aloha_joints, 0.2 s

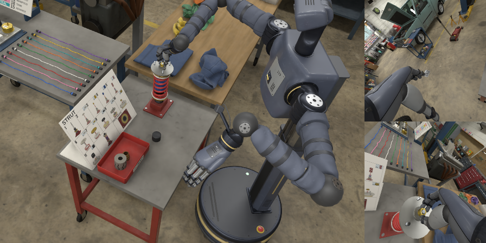R joints 95 55 -115 106 -127 85 -60, 536 -355 320, 0 1 -100, 49 -87 0, 12, tips 12 33 124, 23 60 125, 6 59 123, -10 40 62, -21 40 56. L joints 94 84 -69 117 70 -91 55, 469 430 552, 0 0 -100, -91 -42 0, 96, tips 15 12 123, 21 -106 124, 4 -106 125, -13 -107 122, -28 -104 102. Torso joints 859. Base. Camera 694 1039 1512, -14 -64 -76, -99 8 11
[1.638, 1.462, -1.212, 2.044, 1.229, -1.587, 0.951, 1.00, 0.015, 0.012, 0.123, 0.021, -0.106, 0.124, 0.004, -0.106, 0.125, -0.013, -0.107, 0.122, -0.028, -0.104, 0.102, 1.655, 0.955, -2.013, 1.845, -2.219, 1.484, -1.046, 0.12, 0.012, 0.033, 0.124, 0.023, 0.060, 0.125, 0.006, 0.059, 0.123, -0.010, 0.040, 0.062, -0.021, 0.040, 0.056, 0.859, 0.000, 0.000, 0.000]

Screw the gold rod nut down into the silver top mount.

[1.638, 1.458, -1.213, 2.043, 1.229, -1.589, 0.953, 1.00, 0.015, 0.012, 0.123, 0.021, -0.106, 0.124, 0.004, -0.106, 0.125, -0.013, -0.107, 0.122, -0.028, -0.104, 0.102, 1.596, 0.821, -1.934, 1.653, -2.023, 1.707, -0.738, 0.00, 0.018, 0.049, 0.119, 0.022, 0.055, 0.123, 0.006, 0.056, 0.122, -0.010, 0.040, 0.059, -0.020, 0.040, 0.055, 0.859, 0.000, 0.000, 0.001]
